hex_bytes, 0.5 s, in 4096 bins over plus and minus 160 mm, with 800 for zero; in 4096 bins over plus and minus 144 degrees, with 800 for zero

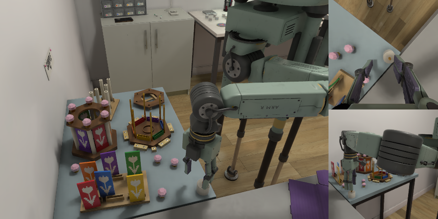R 90 550 451, 0 100 0, 78 0 -63, 54. Base. Camera 617, 0 59 81, 100 1 0

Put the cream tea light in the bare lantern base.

8428B788D8008008008C7800800800
